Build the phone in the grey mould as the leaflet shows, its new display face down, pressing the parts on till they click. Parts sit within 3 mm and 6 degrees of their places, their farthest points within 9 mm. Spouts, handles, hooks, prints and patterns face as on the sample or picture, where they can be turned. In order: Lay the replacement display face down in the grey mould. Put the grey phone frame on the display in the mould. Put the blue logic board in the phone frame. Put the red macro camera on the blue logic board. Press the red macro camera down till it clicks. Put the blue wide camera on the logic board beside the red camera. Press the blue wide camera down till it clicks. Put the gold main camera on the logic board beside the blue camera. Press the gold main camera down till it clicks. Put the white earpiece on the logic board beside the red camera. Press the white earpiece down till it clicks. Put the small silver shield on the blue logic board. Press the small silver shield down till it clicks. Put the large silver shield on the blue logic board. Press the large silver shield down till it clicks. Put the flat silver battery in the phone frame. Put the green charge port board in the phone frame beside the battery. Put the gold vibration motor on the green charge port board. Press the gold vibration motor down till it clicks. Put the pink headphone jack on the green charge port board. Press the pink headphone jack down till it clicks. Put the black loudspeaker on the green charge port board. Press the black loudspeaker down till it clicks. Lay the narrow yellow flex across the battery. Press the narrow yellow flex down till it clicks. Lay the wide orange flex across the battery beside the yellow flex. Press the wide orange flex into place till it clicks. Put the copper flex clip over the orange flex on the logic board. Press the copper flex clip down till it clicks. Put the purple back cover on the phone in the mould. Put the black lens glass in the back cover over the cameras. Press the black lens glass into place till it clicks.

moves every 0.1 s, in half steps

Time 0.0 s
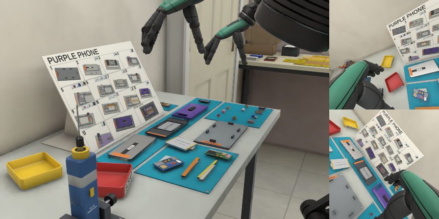C518 R552545522499600500400499509096t515488623i521606624m504606625r487607622l472604602e660490518 L508523439500600500600500492096t515512623i521394624m504394625r487393622l472396602e544498354

hold
B498498496
B494493487
B488486474
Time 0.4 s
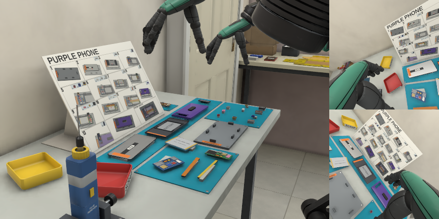C518 R555545525500600501401500511096t515488623i521606624m504606625r487607622l472604602e662490519 L509523442500600501599500490096t515512623i521394624m504394625r487393622l472396602e544498356

B481479461
B476473450
B471469442
B469466437
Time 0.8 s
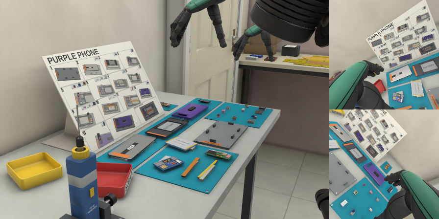C518 R584545545500600500403500525096t515488623i521606624m504606625r487607622l472604602e686490522 L527523469500600500597500475096t515512623i521394624m504394625r487393622l472396602e548498377

B467465434
B469466435
B470469439
B474472447
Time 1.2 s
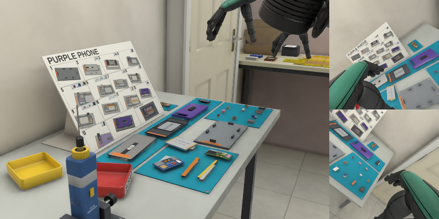C518 R623545563499600500409499542096t515488623i521606624m504606625r487607622l472604602e720490522 L553523499500600500591500459096t515512623i521394624m504394625r487393622l472396602e557498404

B479477456
B485483468
B491490481
hold
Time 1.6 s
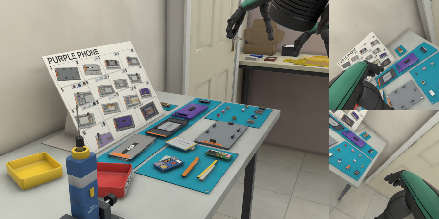C518 R641545568499600500413499549096t515488623i521606624m504606625r487607622l472604602e738490520 L567523510499600500588501452096t515512623i521394624m504394625r487393622l472396602e565498418

hold
hold
L498500499
hold
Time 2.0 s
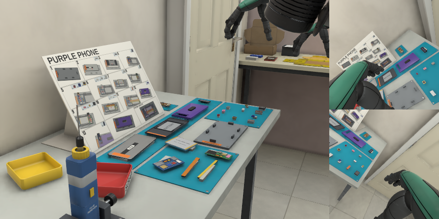C518 R640545568500600501413499549096t515488623i521606624m504606625r487607622l472604602e738490520 L566523509500600500588500452096t515512623i521394624m504394625r487393622l472396602e565498418

hold
hold
hold
hold
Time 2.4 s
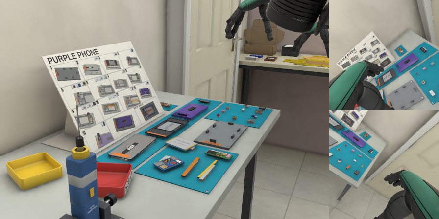C518 R640545568500600501413499549096t515488623i521606624m504606625r487607622l472604602e738490520 L566523509500600500588500452096t515512623i521394624m504394625r487393622l472396602e565498418

hold
R497502501500496500500
R488506505500492500500
R477514507501484498500e488520538
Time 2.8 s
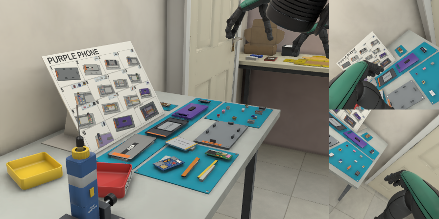C518 R639546568500600500411499546096t515488623i521606624m504606625r487607622l472604602e737490521 L566523509500600500588500452096t515512623i521394624m504394625r487393622l472396602e565498418

R465520510501478498500e483532553
R457528510501472498500e476544564
R447534509501468498500e467550572
R439542506501464498500e457560577
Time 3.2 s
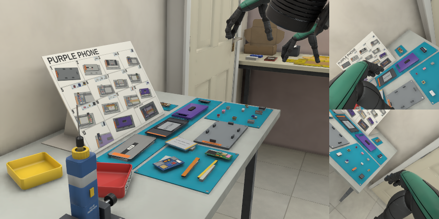C518 R630552570501600501404501526096t515488623i521606624m504606625r487607622l472604602e732498534 L566523509500600500588500452096t515512623i521394624m504394625r487393622l472396602e565498418

R432546504500462500500e449566576
R427552498500460500500e442572572
R425556491502460501500e436574564
R426556483501462503500
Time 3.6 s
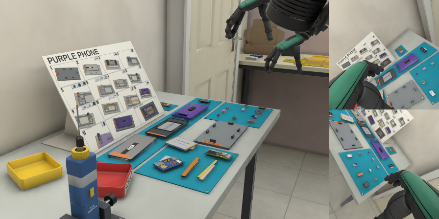C518 R615563570502600501400502499096t515488623i521606624m504606625r487607622l472604602e721512548 L566523509500600500588500452096t515512623i521394624m504394625r487393622l472396602e565498418

R429556480499464502500
R434550475499468502500
R441544473499472502500
R453536477499478502500
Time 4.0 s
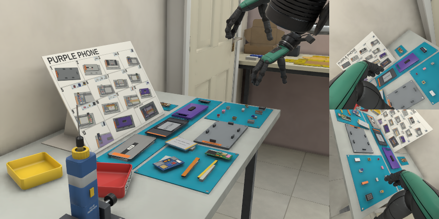C518 R602573565500600501403501477096t515488623i521606624m504606625r487607622l472604602e708526556 L566523509500600500588500452096t515512623i521394624m504394625r487393622l472396602e565498418

R466526481499482502500
R479516487
R492506493499496502500
hold
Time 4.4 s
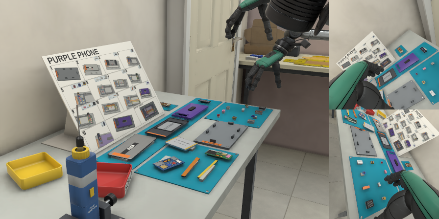C518 R598576563500600500404500471096t515488623i521606624m504606625r487607622l472604602e703531557 L566523509500600500588500452096t515512623i521394624m504394625r487393622l472396602e565498418

hold
hold
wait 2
Li501500500m501500500r500516501l500505502
Li502500500r500544493l502529507
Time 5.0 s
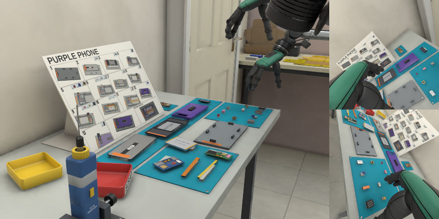C518 R598576563499600500404500471096t515488623i521606624m504606625r487607622l472604602e703531557 L566523509500600500588500452096t515512623i521394624m504394625r488397622l472397603e565498418

Li502500500m502500500r502562465l506558491
Lr503548448l507559463
Lr502520457l505534455
Lr501504480l501507468
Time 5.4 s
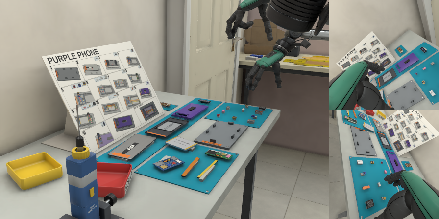C518 R598576563499600500404500471096t515488623i521606624m504606625r487607622l472604602e703531557 L566523509500600500588500452096t515512623i523394624m506394625r490459574l479462574e565498418

hold
Lr500500498l501500498
Ri499500500m500496500 Lr500500496l501500497
Ri497500500m500476497r500484501l500495502 Lr500500498l500500498
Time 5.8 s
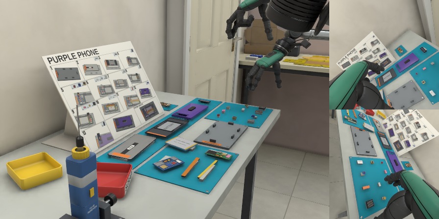C518 R598576563499600500404500471096t515488623i521606624m504606625r487607622l472604602e703531557 L566523509500600500588500452096t515512623i523394624m506394625r490460569l479461562e565498418

Ri496500500m501449480r500456492l502471507 Lr500500498l500500498
Ri495500500m502445456r502438465l506442491 Lr500500499l500500499
Rm502465456r503452448l507441463
Rm501487473r502478457l505466455 Lr500500499
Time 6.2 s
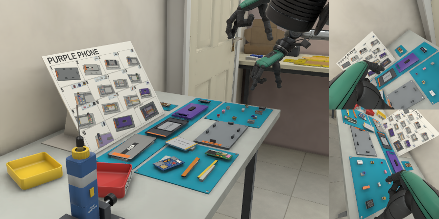C518 R598576563499600500404500471074t515488623i516605624m505549594r488550601l475558604e703531557 L566523509500600500588500452096t515512623i523394624m506394625r490460567l479461560e565498418

Rl501492466
Rm500499495r500500495l500500489
Rr500500498l500501495
Rr500500498l501500498
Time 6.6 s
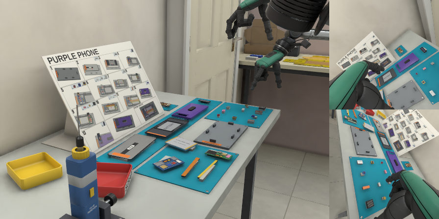C518 R598576563499600500404500471072t515488623i515605624m506543576r490540569l479538562e703531557 L566523509500600500588500452096t515512623i523394624m506394625r490460566l479461560e565498418

Rr500500498l500501498
Rt500501500i500496501r500500498 Lt500499500i501503501m500501500
Rt500506502i500488502 L491504495t500494501i501510501m500507500
Rt500511501i500483497 L478512491t500488501i500515501m500512500
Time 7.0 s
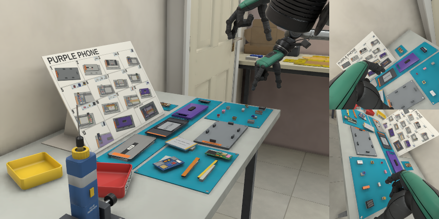C518 R598576563499600500404499471065t515491624i515597625m506544574r490540567l478539560e703531557 L565524509500600500588500452094t515509624i524402626m506398625r490460566l479461560e564498417

Rt500514501i500486495 L455528482t500486501i500512500m500512500
Rt500512498i500489488 L435542474t500488500i500504500m500512500
R498500499t500509493i501489485 L418554466500498500500t500495500i500504500m500505500
Rt500510487i501489489 L413558463t500496500i500504500m500505500
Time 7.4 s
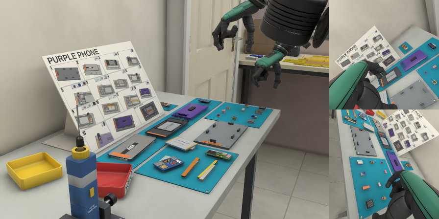C518 R598576563499600500404499471039t516507621i516578611m506544574r490540567l478539560e703531557 L552532504500600500588500452070t515496624i524411626m506410625r490460566l479461560e560504411

Rt500510484i500497494 L411560462500498500500t500491500m500503500l500500499
Rt500510488i500498499 L413562465500498500500t500499500i500500499m500501500l500500499e483532453
Rt500505500i501494498m500500499r500501499l501500499 L413564465t500501500i500500499m500501500l500501500e486530456
Rt499497503i500499500m501500500l501500500 L413562465500496500500t500503500i500500501l500500501
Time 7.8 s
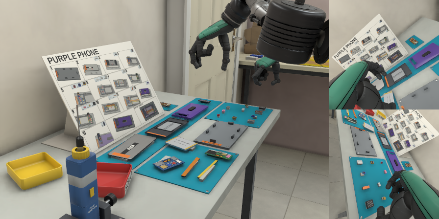C518 R598576563499600500404499471026t516517610i517573607m506544574r490540566l479539559e703531557 L534545496500600500588500453065t515493624i524413625m506412625r490460566l479461559e556511401

Rt501502498i500499500m501500500 L413564465i500501501
Rt501513494i502490497m500500499r500500499l500500499 L413562465502496501500
Rt502526489i504478489m500500497r500500497l500500497 L413564465502496501500
Rt500497499i500503501m499500500r500500501l500500501 L413564463
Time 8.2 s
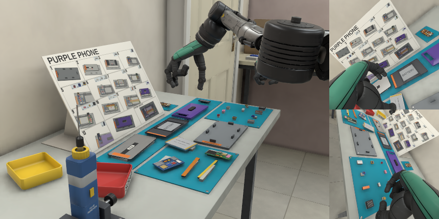C518 R598576563499600500404500471003t517533603i519558601m507544572r490540564l479539558e703531557 L516558489500600500590500456065t515493624i524414626m506413625r490460566l478461560e555518395

Rt500493501i498509504r500500501l500500501 L413564465499496502500e499526483
Rt499487503i497515506 L414564465499496502500e499524489
Rt500495501m500500501 L416566466502496501500e499524496
Rt500498500 L416568466502496501500
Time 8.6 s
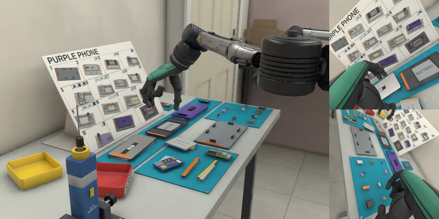C518 R598576563499600500404499471023t516520606i516573608m506544574r490540566l478539559e703531557 L499571482500600500591500458065t515493624i524414626m506413625r490460566l478461560e555524392

L416566466
L422568467
L433562473
L446552479500498500500
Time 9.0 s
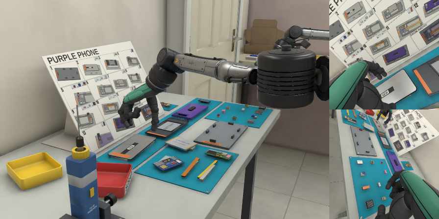C518 R598576563500600500404500471024t516520606i516574608m506543574r490540566l478539559e703531557 L484585476500600500591500459065t515493624i524414626m506413625r490460566l478461560e555530395

L462540486
L479528493
L490518497501500503500
hold
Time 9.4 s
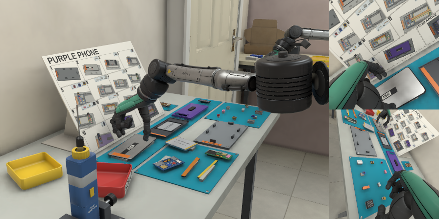C518 R598576563500600500404500471024t516520606i516574608m506543574r490540566l478539559e703531557 L479590474500600501591500459065t515493624i524414626m506413625r490460566l478461560e556533398

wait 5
L502498501
hold
L500498500
hold
hold
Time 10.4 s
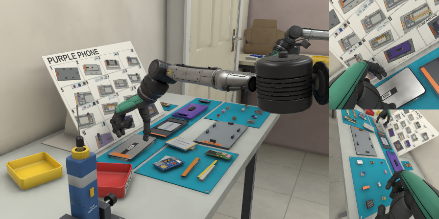C518 R598576563499600500404500471024t516520606i516574608m506543574r490540566l478539559e703531557 L479590474500600501591500459065t515493624i524414626m506413625r490460566l478461560e556533398

L500508500
L501518498
L501522498
L501520498
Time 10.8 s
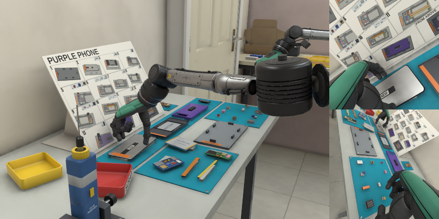C518 R598576563500600500404500471024t516520606i516574608m506543574r490540566l478539559e703531557 L479593474500600501591500459065t515493624i524414626m506413625r490460566l478461560e556535398

L501514498
L501510498
hold
L500504500
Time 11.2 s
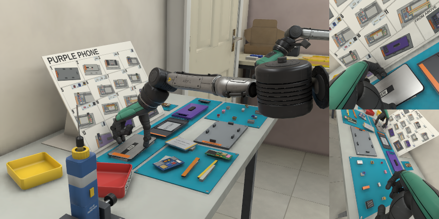C518 R598576563499600500404500471024t516520606i516574608m506543574r490540566l478539559e703531557 L480595474500600501591500459065t515493624i524414626m506413625r490460566l478461560e556536398

Lt500497500i500501500m500503500
Lt500495500i500504500m500505500
hold
Lt500495500m500505500
Lt500495500i500504500m500505500
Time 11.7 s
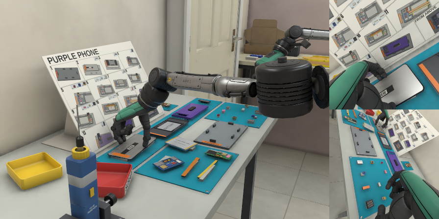C518 R598576563499600500404500471024t516520606i516574608m506543574r490540566l478539559e703531557 L479595474500600501591501459059t515492624i524418626m506417626r490460566l478461560e556536398

Lt500499500i500504500m501500500
Li500504500
Li500505500
Lt500499500
Li500500499
Lt500494500i500502499m499503499r500500499l500500499
Lt501489499i499504499m499505499r500500497l501500497
Lt501487499i499506500m499506499
Lr500500497l501499497
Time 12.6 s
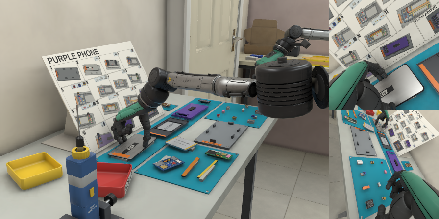C518 R598576563499600500404499471024t516520606i516574608m506543574r490540566l478539559e703531557 L480595474500600501591501459059t515492624i523419625m506417625r490460563l479461557e556536398

Lr500500497l501500497
hold
Lr500500497l500500498
hold
L506496500r500499497l500500498
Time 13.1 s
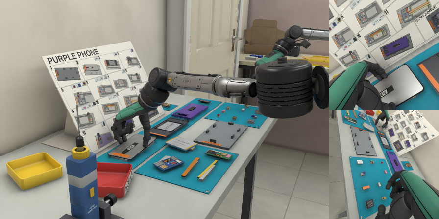C518 R598576563499600500404499471024t516520606i516574608m506543574r490540566l478539559e703531557 L480595474500600501591501459059t515492624i523419625m506417625r490460560l479460554e556536398

L515486505
L537476516m500506499r500499498l500499498e495482482
L567472527
L590474534498502499500
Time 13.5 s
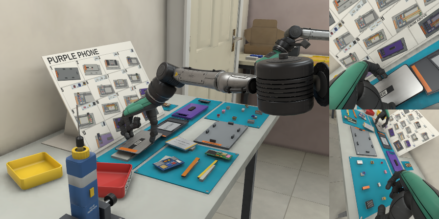C518 R598576563500600500404500471024t516520606i516574608m506543574r490540566l478539559e703531557 L487592477500600501591501459059t515492624i523419626m506417625r490459557l478459552e555533395

L602480542r499499499l500499499
L606486543500504500500
L608492544e500492500
L606494543501504498500r500498499e500492508
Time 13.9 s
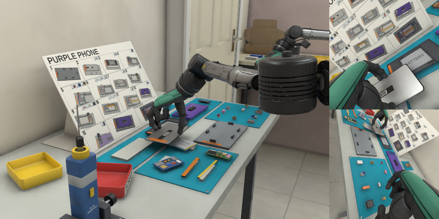C518 R598576563500600500404500471024t516520606i516574608m506543574r490540566l478539559e703531557 L507589485499600501591501458059t515492624i523419626m506417625r490458557l478458551e555532392

L607494546501504498500e500494519
L608498544499506497500
L606498543500506500500
L596502540
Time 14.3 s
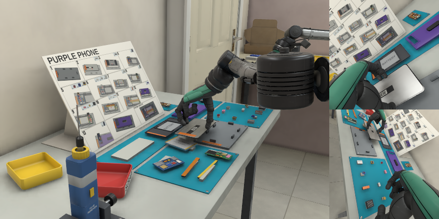C518 R598576563500600500404500471024t516520606i516574608m506543574r490540566l478539559e703531557 L529588494499600501589501455059t515492624i523419626m506417625r490457556l478458551e555532397

L587506535501504498500
L574506531e504502533
L561508525
L545508518500502500500
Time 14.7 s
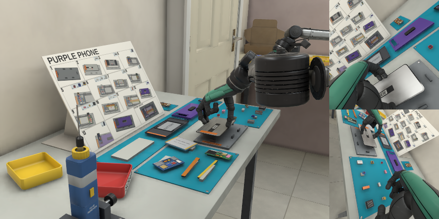C518 R598576563500600500404500471024t516520606i516574608m506543574r490540566l478539559e703531557 L544589501500600501588501453059t515492624i523419626m506417625r490457556l478458551e556533403

L530512511
L515508505
L506504502
hold
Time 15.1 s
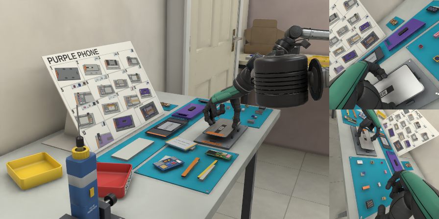C518 R598576563499600500404500471024t516520606i516574608m506543574r490540566l478539559e703531557 L548591503500600501588501452059t515492624i523419626m506417625r490457556l478458551e557534405

L500500500
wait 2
L501502498
L501506498
L501508498502500501500
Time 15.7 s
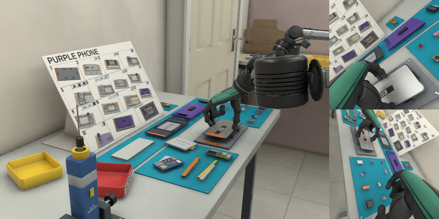C518 R598576563499600500404500471024t516520606i516574608m506543574r490540566l478539559e703531557 L548592503500600501588501452059t515492624i523419626m506417625r490457556l478458551e557534405

L500506500
hold
hold
L500500500
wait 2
L501502498501500498500
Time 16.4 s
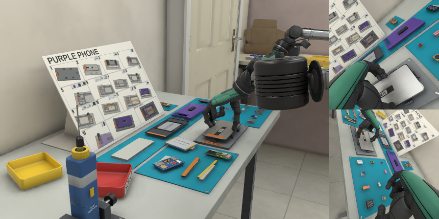C518 R598576563500600500404500471024t516520606i516574608m506543574r490540566l478539559e703531557 L548593503500600502588501452059t515492624i523419626m506417625r490457556l478458551e557535405

L501504498
L500508500
L500508500
L500508500
